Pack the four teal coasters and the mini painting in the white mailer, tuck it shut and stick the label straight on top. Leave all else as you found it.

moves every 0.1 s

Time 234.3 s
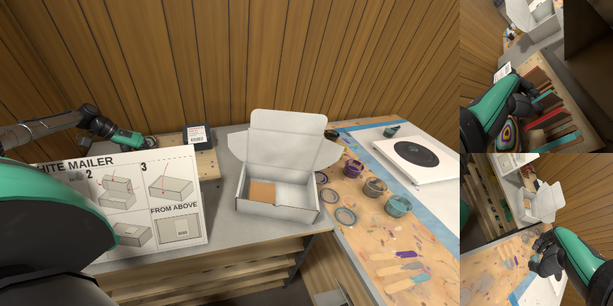C542 R615579272519597516434500575025t515527624i521567625m504566625r487567622l473569609e607573178 L416627383499600499402499481003t515462625i522444625m504444625r488445622l472446609e398549305 E529540

L500480500
L501473500
L506465500501501504500
L514460500501504509500
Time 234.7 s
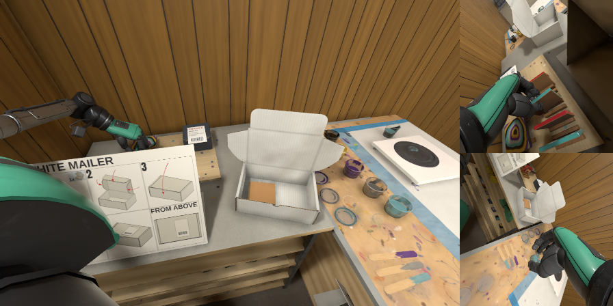C542 R615579272519597516434500575025t515527624i521567625m504566625r487567622l473569609e607573178 L417617383497600500402497481003t516461625i522443625m504444625r488446622l473448609e395544303 E529540

L528460499502506512500
L540465497502508514500
L549473493502509514500
L554482490502509512500
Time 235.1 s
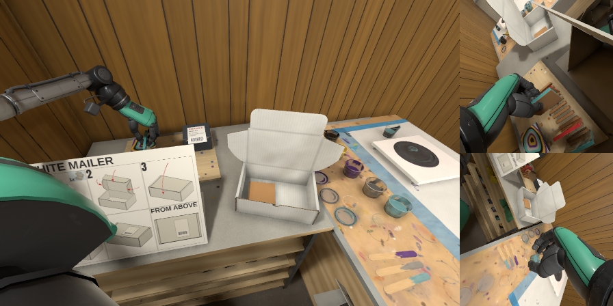C542 R615579272519597516434500575025t515527624i521567625m504566625r487567622l473569609e607573179 L431602382478598504403479492003t516461625i522443625m504444625r488446622l473448609e394540302 E529540

L556490486502509511500
L557494484501509510500t500480492i499511496m500505498e513510514
L557497482501509510500e518512518
L556500482501509509500e522514520
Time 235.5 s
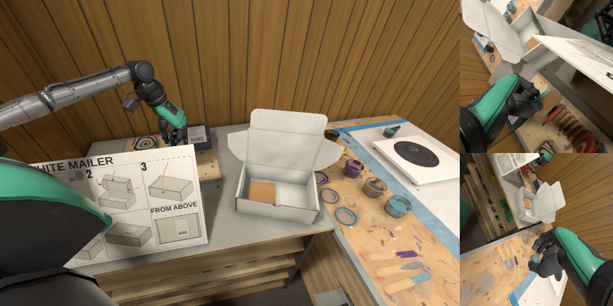C542 R615579272519597516434500575025t515527624i521567625m504566625r487567622l473569609e607573179 L454599376464593510407464503003t516461625i522443625m504444625r488446622l473448609e400544308 E529540

L556502481501509509500e526514522
L555504481500509509500
L555504482500509509500
L556505482501508508500
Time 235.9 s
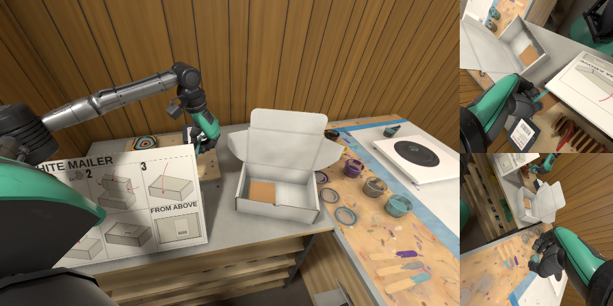C542 R615579272519597516434500575025t515527624i521567625m504566625r487567622l473569609e607573179 L477600368454587516414452515003t516461625i522443625m504444625r488446622l473448609e412550317 E529540

L556506482501507509500
L555507482501507509500
L556507483501506508500
L556509484501504508500
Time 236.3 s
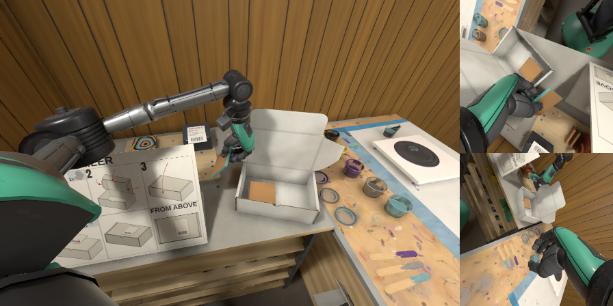C542 R615579272519597516434500575025t515527624i521567625m504566625r487567622l473569609e607573179 L500603361445581522422441522003t516461625i522443625m504444625r488446622l473448609e433556325 E529540

L556510487501502509500
L555513490501499509500e565502504
L553518497501494508500e569500499
L548523503501491508500
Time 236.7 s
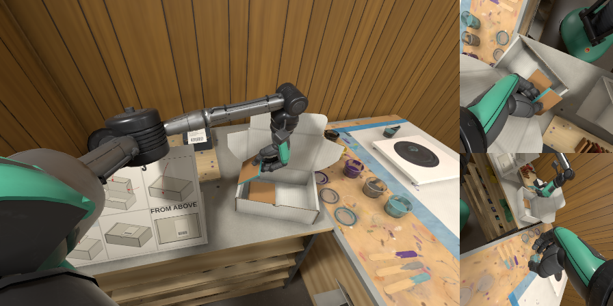C542 R615579272519597516434500575025t515527624i521567625m504566625r487567622l473569609e607573179 L522608358434572521431431520003t516461625i522443625m504444625r488446622l473448609e460558327 E529540

L532527504501492507500
L517526503501495504500
L505518501
L500507501500500500500
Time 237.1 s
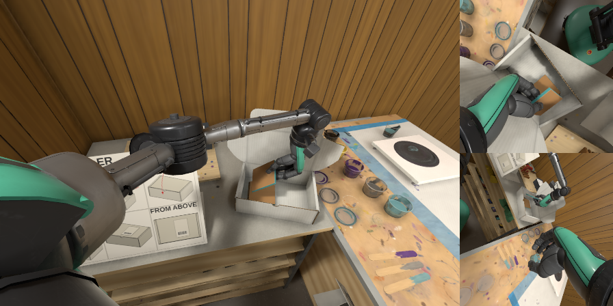C542 R614579272518597516434500575025t515527624i521567625m504566625r487567622l473569609e607573178 L531618358427567515435425514003t516461625i522443625m504444625r488446622l473448609e476560323 E529540

hold
Lt499480492i498512495r500501500
L500501500
L499510503
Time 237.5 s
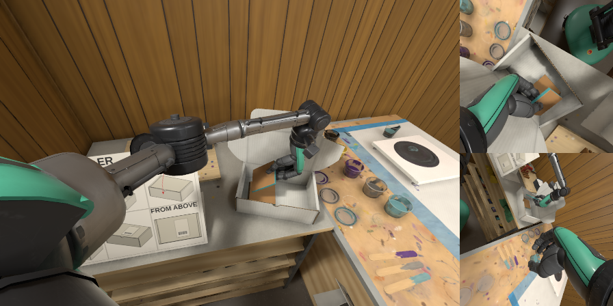C542 R615579272519597516434500575025t515527624i521567625m504566625r487567622l473569609e607573179 L531618359427567516435426514003t515461625i520443625m504444625r488446622l473448609e476560323 E529540

L499520505
L499526504
L500525501
L500520500
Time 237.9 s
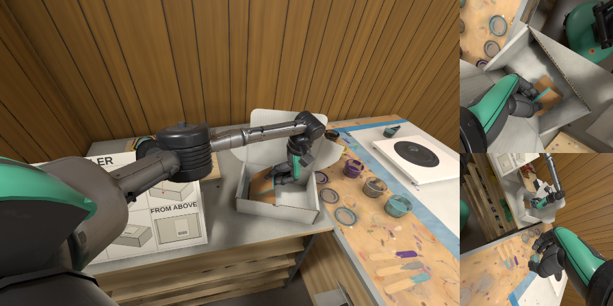C542 R615579272519597516434500575025t515527624i521567625m504566625r487567622l473569609e607573178 L531628360427567515435425514003t515461625i520443625m504444625r488446622l473448609e479563321 E529540

L500514499t500485495i500509497m500504498
L501509499t500495498i500503499m500501499r500501500
L502506499t500501500i500499500m500499500r500499500l500499500
L504506499t500501500i500499500m500499500l500499500
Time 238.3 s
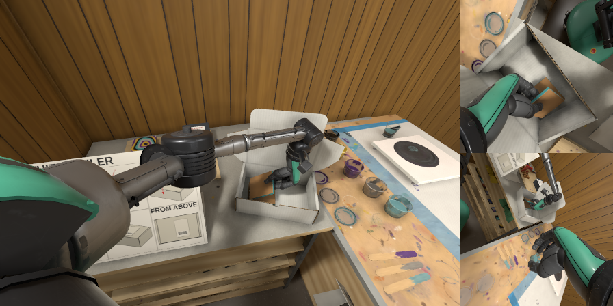C542 R615579272519597516434500575025t515527624i521567625m504566625r487567622l473569609e607573179 L532632360427567516435425514005t515463625i520442625m504443625r488445622l472447609e481564319 E529540

L506507499t500501500i500498500m500498500r500498500l500498500
L508510498t500502500i500498500m500497500r500497500l500498500
L508512498t500506500i500494500m500494500r500492500l500493500
L508513498t500511499i500491500m500491500r500489500l500487500
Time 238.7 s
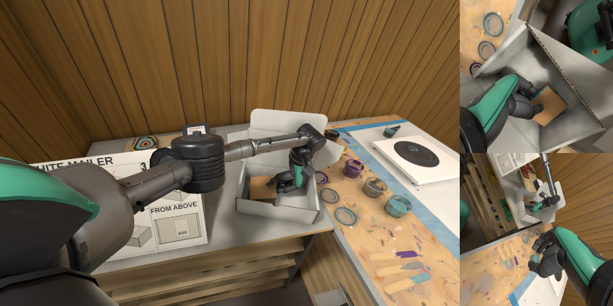C542 R615579272519597516434500575025t515527624i521567625m504566625r487567622l473569609e607573178 L534636359427567515435425514012t515466625i520438626m504440625r488441622l472443609e486565316 E529540

L507511499t500509499l500490500
L507507499t500504500i501498500r500496499l500492500
L508503498i501500500m500499500l500497500
L509502498t500499500
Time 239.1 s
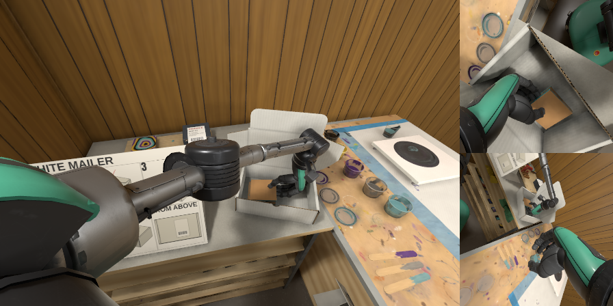C542 R615579272519597516434500575025t515527624i521567625m504566625r487567622l473569609e607573179 L538640359427567516435425514025t515474625i521435625m504433625r488433621l472431609e493564312 E529540

L509501499
L506499499
hold
hold
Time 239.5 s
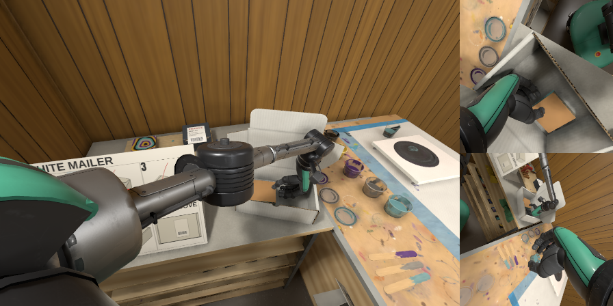C542 R615579272518597516434500575025t515527624i521567625m504566625r487567622l473569609e607573179 L540640358427567516435426514025t515473624i521433625m504433625r488433621l472431609e497563309 E529540

hold
hold
hold
L502489500t500498500i500501500m500501500r500502500l500502500
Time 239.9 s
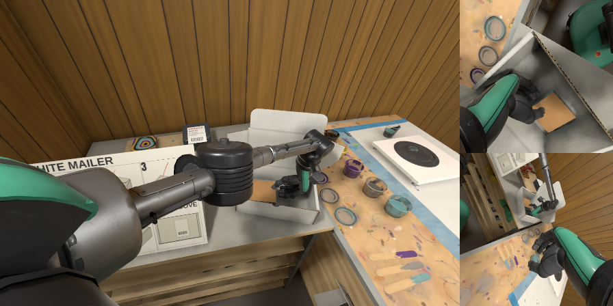C542 R615579272519597516434500575025t515527624i521567625m504566625r487567622l473569609e607573179 L540639358427567516435425514025t515473624i521433625m504433625r488433621l472431609e497563309 E529540

L503478499t501492498i500504499m500502499
L502467498502502502500t500497500i500501500m500501500e482491519
L499462494505504504500t500492498i500504499m500502499e479489520
L493467490510506505500t500501500i500500501m501500500e471493521
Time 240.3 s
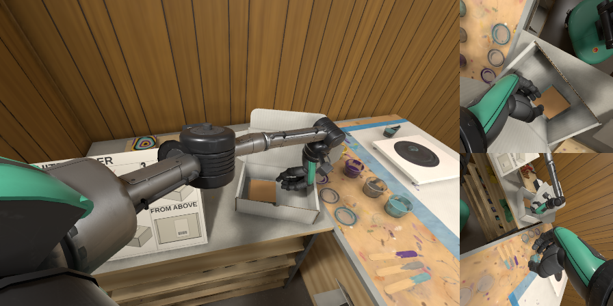C542 R615579272518597516434500575025t515527624i521567625m504566625r487567622l473569609e607573178 L541626357426563522438423513015t515466623i521437625m504435625r488434621l472433609e490560316 E529540

L484476488513507505500t500504501m500500501
L469482491511506501500m500500501
L457481498506503495500
L448480507499499489500
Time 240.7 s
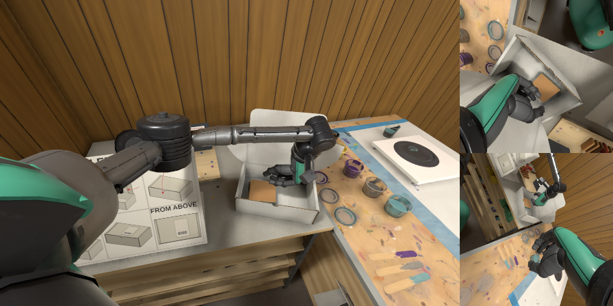C542 R615579272518597516434500575025t515527624i521567625m504566625r487567622l473569609e607573179 L527617355430561536436423507020t515471624i521436626m504435626r488435621l472433609e469560325 E529540

L445479513494496486500
L444479517491494484500
L445481518490493484500e431489496
L444483518490492485500e436487490
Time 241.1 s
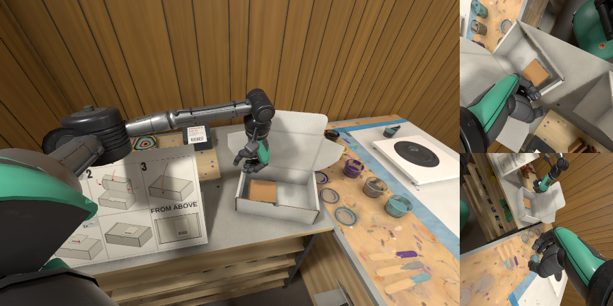C542 R615579272518597516434500575025t515527624i521567625m504566625r487567622l473569609e607573179 L505610361444579523420441509021t515471624i521436626m504435625r488435621l472433609e438556327 E529540

L443486518490492486500e442487485
L442489517491493487500
L441491516492493488500
L441493514494493489500
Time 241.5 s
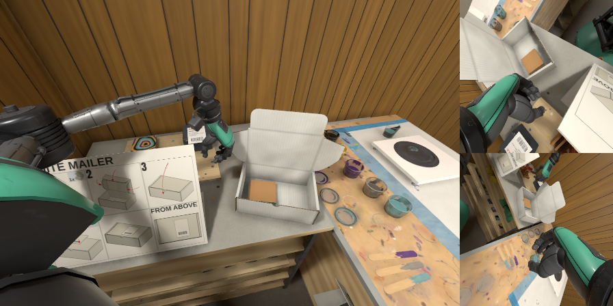C542 R615579272518597516434500575025t515527624i521567625m504566625r487567622l473569609e607573179 L481606367459591508409458507021t515471624i521436626m504435625r488435621l472433609e415551319 E529540

L442496513495493490500
L442499511496494491500
L442500510497494492500
L441502509498494493500
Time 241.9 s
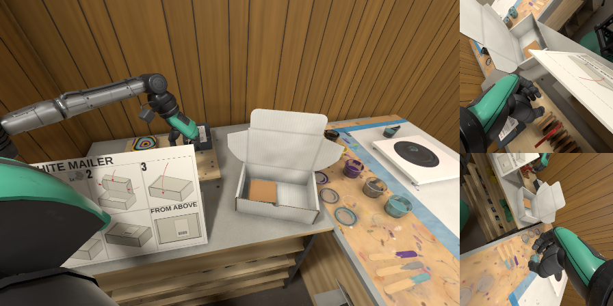C542 R615579272518597516434500575025t515527624i521567625m504566625r487567622l473569609e607573179 L457606371470596500404470500021t515471624i521436626m504435625r488435621l472433609e401545309 E529540

L441503509499495493500
L441504508500495494500
L442505507500495494500
L442507506500496494500
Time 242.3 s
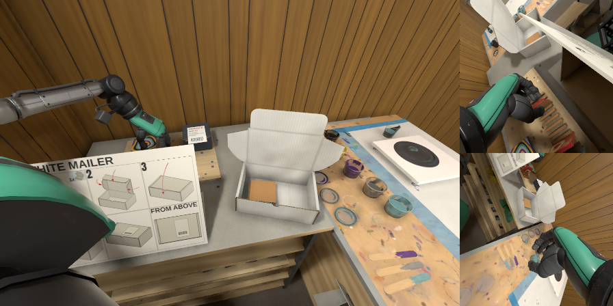C542 R615579272518597516434500575025t515527624i521567625m504566625r487567622l473569609e607573179 L433608374480598498402480493021t515471624i521436626m504435625r488435621l472433609e393539301 E529540

L442508506501496494500
L442508506501495494500
L442510505501495494500
L444512505501495493500
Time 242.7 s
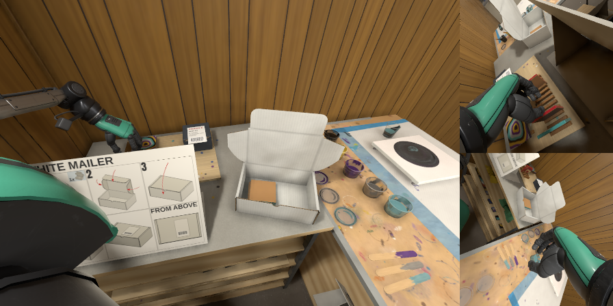C542 R615579272518597516434500575025t515527624i521567625m504566625r487567622l473569609e607573179 L409612377489599499401489486021t515471624i521436626m504435625r488435621l472433609e391537298 E529540

L450514505502495492500
L464518503501496493500
L478519502501497494500
L491513501
